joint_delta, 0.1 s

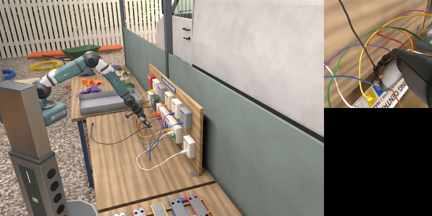R joints 47 59 93 -5 -100, 468 -487 122, -7 -79 -61, 72 38 -58, 3, tips 18 33 107, 20 56 110, 7 45 62. Torso joints 768. Base. Camera -909 -1314 964, 81 43 -40, 45 -89 -4

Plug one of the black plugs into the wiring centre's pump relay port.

R477540373633450497t500509493i501485490m500500500 B500500500
